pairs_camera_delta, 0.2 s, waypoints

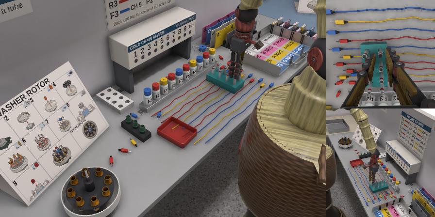R 323 -161 1360, 1 75 66, -68 49 -55, 23. Base. Camera 871, 0 -76 -65

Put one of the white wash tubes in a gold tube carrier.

position x=+0 y=+15 z=+16 rotation rx=+0.1 ry=-0.2 rz=+0.0 | base forward=+0 left=-1 turn_left=+0.0
